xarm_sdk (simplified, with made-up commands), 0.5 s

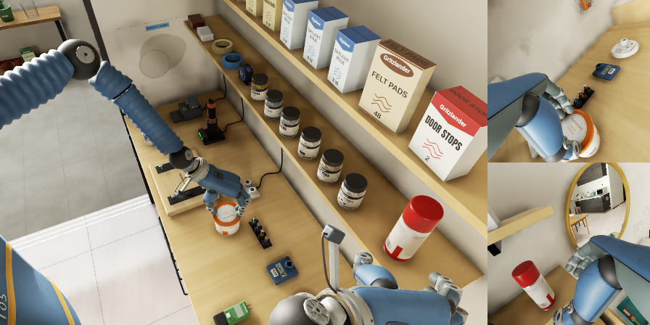R 843 -289 1474, 59 48 -64, 63 -78 0, 99, tips 26 12 198, 42 138 200, 11 137 199, -19 65 106. L 722 302 998, 0 0 -100, -92 40 0, 69, tips 25 -27 197, 41 -121 199, 11 -122 199, -18 -65 106. Camera 454 -408 2079, 30 62 -73, 90 -43 0
right.set_servo_cartesian([842.6, -288.9, 1473.5, -179.6, -49.9, 38.6])
right.set_gripper_position(549)
right.move_thumb(26.5, 12.4, 198.2)
right.move_index(41.5, 137.8, 199.9)
right.move_middle(11.5, 137.4, 199.5)
right.move_ring(-18.6, 64.8, 106.1)
left.set_servo_cartesian([721.8, 302.1, 998.0, -179.8, 0.0, -113.4])
left.set_gripper_position(379)
left.move_thumb(24.6, -27.2, 197.5)
left.move_index(41.4, -121.4, 199.3)
left.move_middle(11.1, -121.8, 199.1)
left.move_ring(-18.2, -64.7, 106.4)

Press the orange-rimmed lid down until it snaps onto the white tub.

right.set_servo_cartesian([843.0, -288.3, 1473.9, -179.8, -49.8, 38.7])
right.set_gripper_position(551)
right.move_thumb(26.6, 12.0, 198.2)
right.move_index(41.5, 138.1, 199.9)
right.move_middle(11.4, 137.6, 199.5)
right.move_ring(-18.6, 64.8, 106.2)
left.set_servo_cartesian([714.5, 301.9, 983.5, -179.8, 0.1, -113.6])
left.set_gripper_position(377)
left.move_thumb(28.5, -28.4, 198.4)
left.move_index(42.3, -122.3, 200.2)
left.move_middle(11.6, -122.1, 199.4)
left.move_ring(-18.2, -64.8, 106.6)
